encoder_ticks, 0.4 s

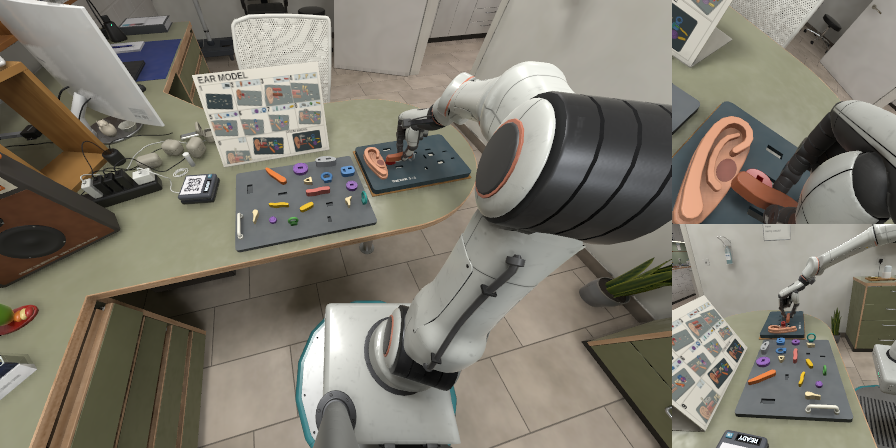R joints 15 8 106 21 39 -59, 658 -77 91, 4 0 -100, 98 21 4, 3, tips 20 49 176, 22 83 178, 9 64 89, -14 61 79, -31 60 72. Torso joints 297. Camera 13 156 602, 56 0 -83, 0 -100 0
2222,2141,3259,2292,2489,1379,3,20,49,176,22,83,178,9,64,89,-14,61,79,-31,60,72,297

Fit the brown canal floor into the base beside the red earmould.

2234,2163,3269,2333,2458,1340,0,21,62,172,24,69,173,9,64,89,-14,61,79,-31,60,72,297
